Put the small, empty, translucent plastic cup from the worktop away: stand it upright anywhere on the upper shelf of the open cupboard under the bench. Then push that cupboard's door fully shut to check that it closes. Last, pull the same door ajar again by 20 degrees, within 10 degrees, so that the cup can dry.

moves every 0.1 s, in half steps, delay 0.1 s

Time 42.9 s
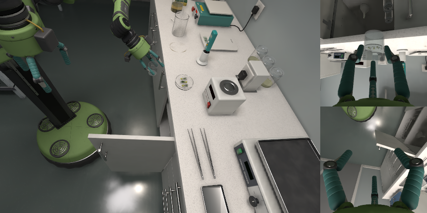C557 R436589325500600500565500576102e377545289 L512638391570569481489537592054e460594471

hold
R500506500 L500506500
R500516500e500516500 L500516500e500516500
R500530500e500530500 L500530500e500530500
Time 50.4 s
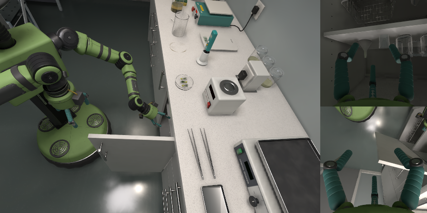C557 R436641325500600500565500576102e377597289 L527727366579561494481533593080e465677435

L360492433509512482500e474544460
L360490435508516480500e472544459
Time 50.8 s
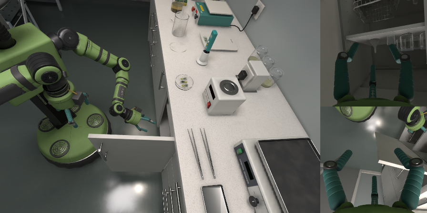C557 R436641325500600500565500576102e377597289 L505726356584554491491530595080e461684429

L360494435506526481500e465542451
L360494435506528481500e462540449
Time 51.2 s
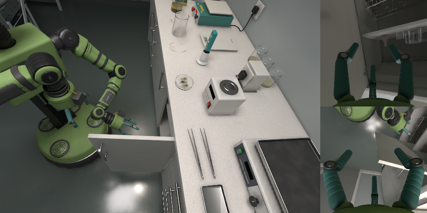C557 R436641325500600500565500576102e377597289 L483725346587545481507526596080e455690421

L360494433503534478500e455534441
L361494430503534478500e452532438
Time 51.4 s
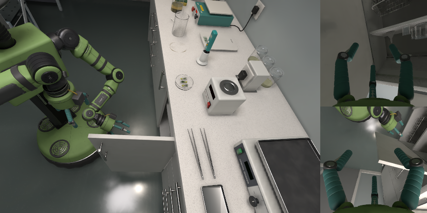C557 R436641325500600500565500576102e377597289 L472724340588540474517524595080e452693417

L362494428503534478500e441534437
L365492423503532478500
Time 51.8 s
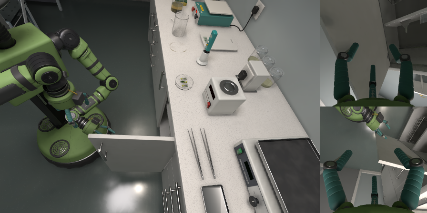C557 R436641325500600500565500576102e377597289 L450724329586530459537519591080e442698406

L386488399504522475500e424508405
L413486383507514477500e424494390
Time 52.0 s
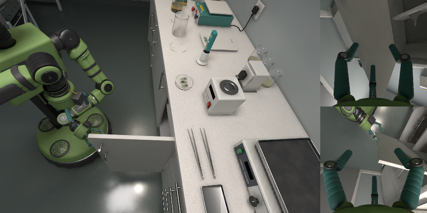C557 R436641325500600500565500576102e377597289 L440723322585525453544516588080e435700399

L447482370508504479500e423478382
L496482367510492484500e430464384
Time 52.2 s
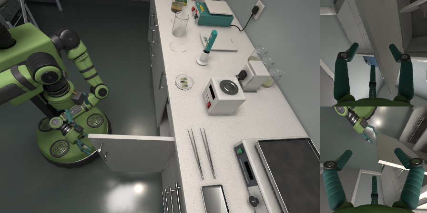C557 R435641325500600500565500576102e377597289 L433722312584520450549511587080e429699390

L543482374511486488500e448450389
L586486396512484492500e479446412
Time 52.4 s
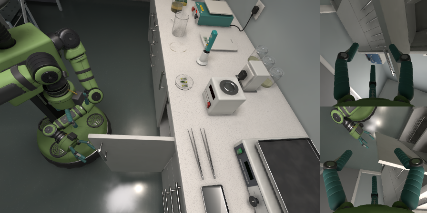C557 R435641325500600500565500576102e377597289 L432720302587517453547506588080e424695381

L611488421509486495500e505450437
L613492452e525464467
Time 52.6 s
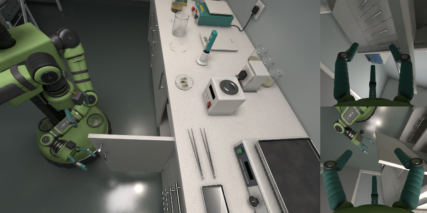C557 R435641325500600500565500576102e377597289 L439719293589516457543502590080e423691374

L597496474502496499500e532478487
L565500491
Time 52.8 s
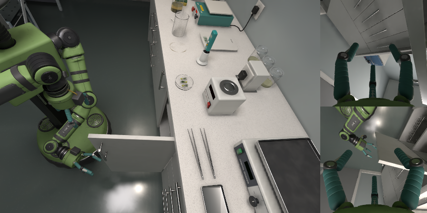C557 R436641325500600500565500576102e377597289 L447718289590515460540500591080e425688372

hold
hold
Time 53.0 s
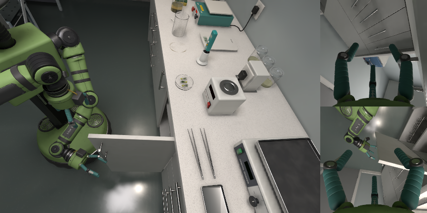C557 R436641325500600500565500576102e377597289 L453718288590515460540500592080e427688373

L504500501
hold
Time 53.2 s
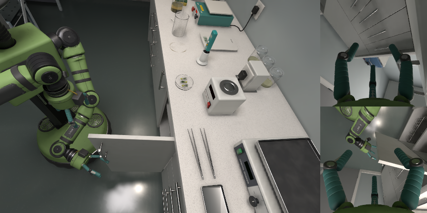C557 R436641325500600500565500576102e377597289 L453718288590515460540500591080e427688373

hold
L501500508500498500500
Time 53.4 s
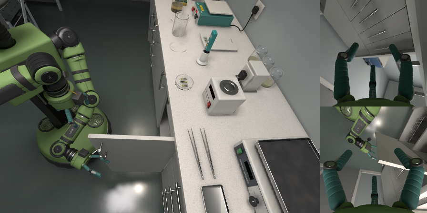C557 R436641325500600500565500576102e377597289 L454718288590516460540500591080e427688373

L499498522
L495496542503492501500
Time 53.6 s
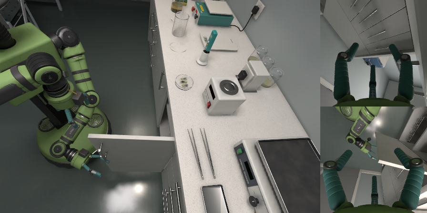C557 R436641325500600500565500576102e377597289 L454718289591516461540500592080e428688374

L490492560503484503500
L487490582502474506500
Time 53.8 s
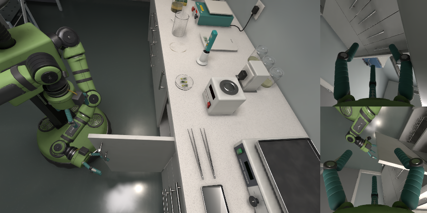C557 R436641325500600500565500576102e377597289 L453718294592516463537500593080e429690376

L486486604503470508500
L490482623503464508500e497544562
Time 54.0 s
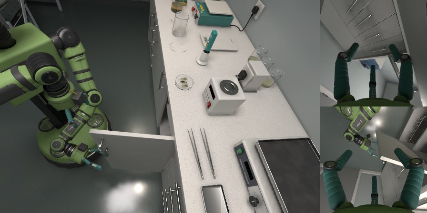C557 R435641325500600500565500576102e377597289 L452717301594519470530500595079e430691379

L497478638503460508500e483554575
L511476642501458508500e469558584
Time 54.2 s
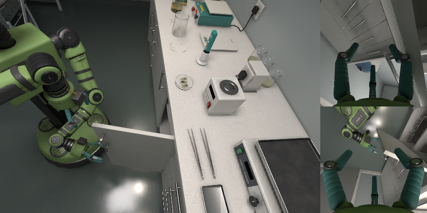C557 R436641325500600500565500576102e377597289 L451715311596521479521500598079e429695384

L532472641500456506500e467554585
L550472637499456504500e466546583
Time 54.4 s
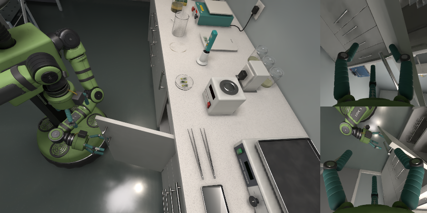C557 R436641325500600500565500576102e377597289 L453713322597524490510500600079e427700391

L564472635501458504500e466540581
L572472630501460502500e464534577
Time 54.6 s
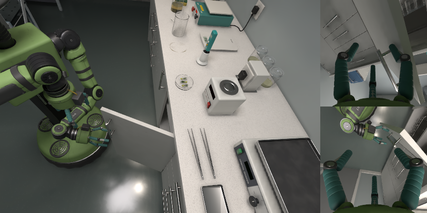C557 R436641325500600500565500576102e377597289 L457711332597526502498501600080e424703398

L578470626500464500500e461530572
L582470620499466498500e458526564
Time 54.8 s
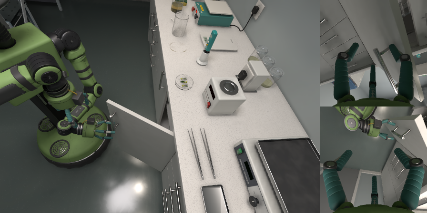C557 R436641325500600500565500576102e377597289 L463709342596527511488500599080e422706404

L587470617501470497500e456520557
L591470611501472497500e456516546
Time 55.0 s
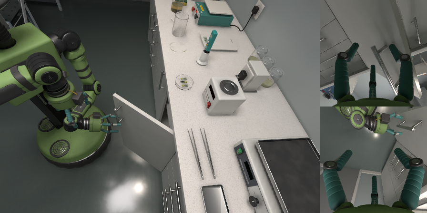C557 R436641325500600500565500576102e377597289 L470707352594526519480501598080e418708409

L597472607503476495500e457512535
L601472601503480495500e477506531
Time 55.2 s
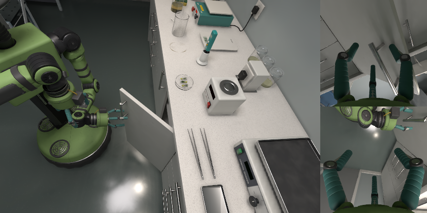C557 R436641325500600500565500576102e377597289 L477704360593526526473500596080e415709412

L605474596503484495500
L612472589501488496500
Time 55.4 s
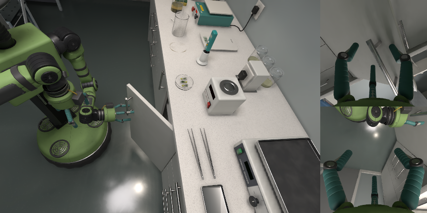C557 R435641325500600500565500576102e377597289 L486702368592524531468500595080e414709415

L616474582501490497500
L622472576
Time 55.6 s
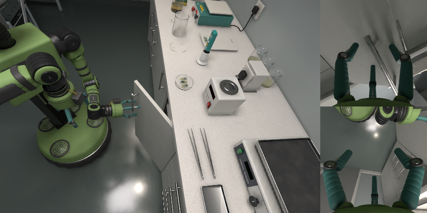C557 R436641325500600500565500576102e377597289 L495700375591524534465500594080e418709417

L624472569500500500500
L625474560500506500500e571480542
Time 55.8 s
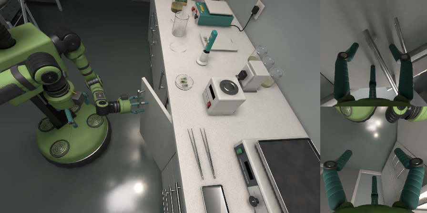C557 R435641325500600500565500576102e377597289 L504698381591523535464499593080e423708420

L625476553498510501500
L619478541498514501500
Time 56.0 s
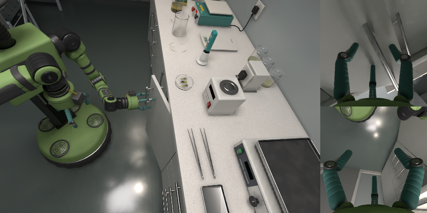C557 R436641325500600500565500576102e377597289 L514696385591523533466500594080e428706423

L606482532498514501500
L585486520498514501500
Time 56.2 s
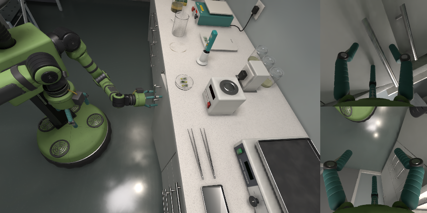C557 R436641325500600500565500576102e377597289 L524694389592524530469500595080e433704426

L565492512501512502500
L542496507501510502500
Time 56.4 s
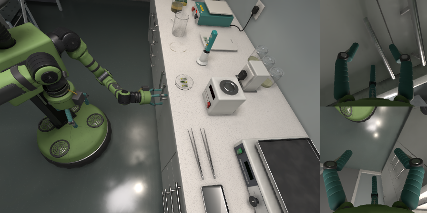C557 R436641325500600500565500576102e377597289 L529694390593524527473500596080e436703427

L524498503
hold
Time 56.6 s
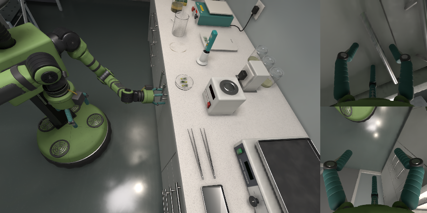C557 R435641325500600500565500576102e377597289 L531693390594524524475500597080e437702428

hold
hold
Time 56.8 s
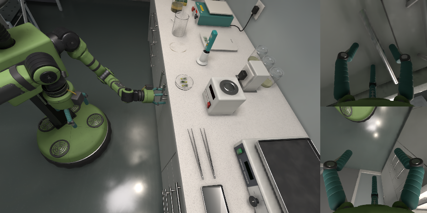C557 R435641325500600500565500576102e377597289 L532692390594523523476500597080e437702429

hold
L494506521499498503471
L486506534
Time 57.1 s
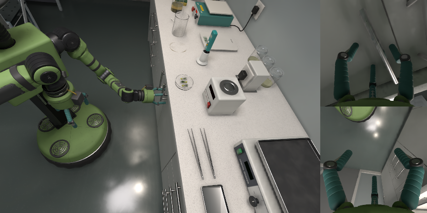C557 R435641325500600500565500576102e377597289 L532692390595523523476500597080e437702429

L484504535
hold
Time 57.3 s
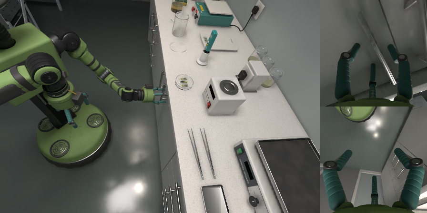C557 R436641325500600500565500576102e377597289 L531693393594524523476500597053e436702432

hold
hold
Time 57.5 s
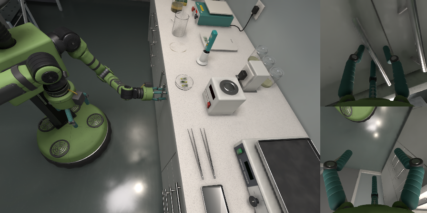C557 R435641325500600500565500576102e377597289 L530693394594524524476500597052e435702433

hold
L500502500500500500460
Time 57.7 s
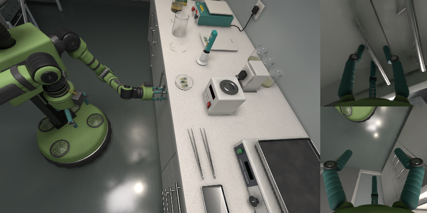C557 R436641325500600500565500576102e377597289 L530693394594524524475500597052e435702433

L500500500500500500460
L500500500500500500460
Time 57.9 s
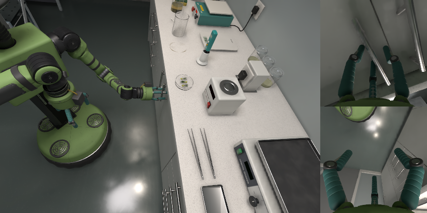C557 R436641325500600500565500576102e377597289 L530693395594524524475500597038e435702433

L500500500500500500474
hold
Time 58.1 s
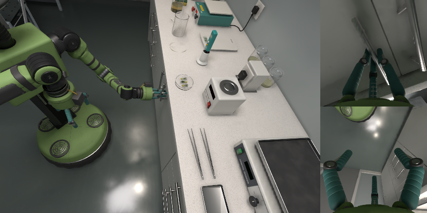C557 R436641325500600500565500576102e377597289 L530693394594524524476500597019e435702433

hold
L496502501
L485502499e497502503
L468502494e489506504
L443502487e475510502
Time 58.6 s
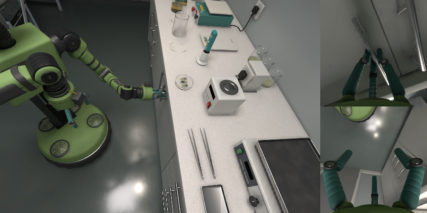C557 R436641325500600500565500576102e377597289 L529693394594524524475500597019e435703433

L418502481e460516501
L405502473e452520495
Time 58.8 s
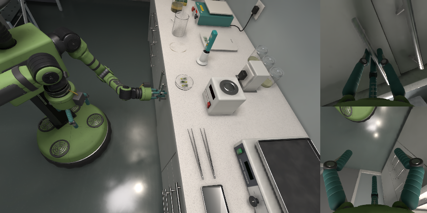C557 R436641325500600500565500576102e377597289 L525693393594524525475500597019e432704433

L403502467e450520489
L406502464e453518484
